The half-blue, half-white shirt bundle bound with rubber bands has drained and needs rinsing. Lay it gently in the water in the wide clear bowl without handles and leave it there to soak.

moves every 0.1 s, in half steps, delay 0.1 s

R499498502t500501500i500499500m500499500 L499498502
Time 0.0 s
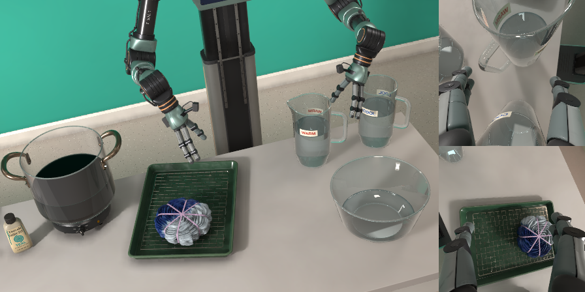C538 R452795627545586475485479403126t500425646i512574647m488574647e404766715 L571803675459585467466520592126t500575645i512426647m488426647e585761773

R509494499498496499500t500509500i500491500m500491500 L501494498498500499500
R524486492494492498500t500512500i500488500m500488500 L504486491496500499500
R544474485493484497500t500511499i500489499m500489499 L509472482493502495500
R566464479489476496500t500508499i500490499m500490499 L514458471490502494500
R582456472484470496500t500506500i500489500m500489500 L518446460486502492500
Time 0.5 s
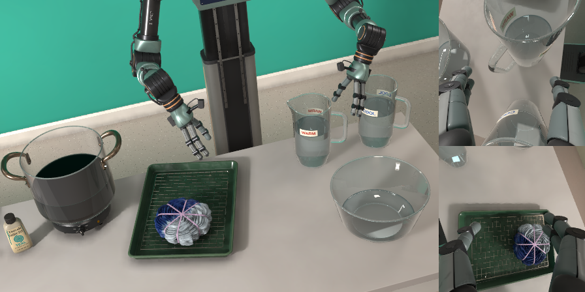C538 R460791625549584475494475403105t500438645i512560647m488560647e409767713 L573799672461585464468524592126t500575645i512426647m488426647e586761772

R592450468483466495500t500506500i500488500m500488500 L521432452482502491500
R597446467483464495500t500506500i500488500m500488500 L523418451478502489500
R599442468483462495500t500507500i500488500m500488500 L522406449477504489500
R598442470481464495500t500508500i500488500m500488500 L522400449475504486500
R599442468481464495500t500509500i500495500m500495500 L522390449474502485500
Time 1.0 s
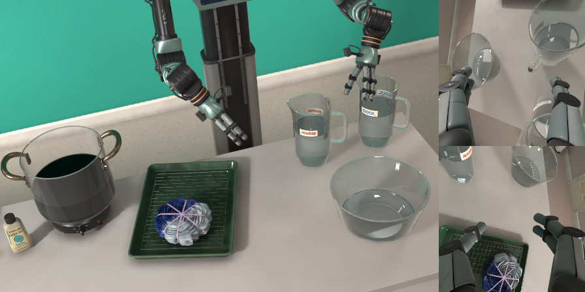C538 R486777616560578481524460412078t500448646i512543647m488543647e432763700 L579778657468580450474543586126t500575645i512426647m488426647e592757763

R599442468481464495500t500509500i500495500m500495500 L520386454474502485500
R599442468478464496500t500509500i500496500m500496500 L518382460474502485500
R598444470478466496500t500509500 L517386468474502485500
R597442472477468498500t500503500i500495500m500495500 L513390473474502485500
R599440472475470499500t500512498i500489498m500489498 L510396480475502486500
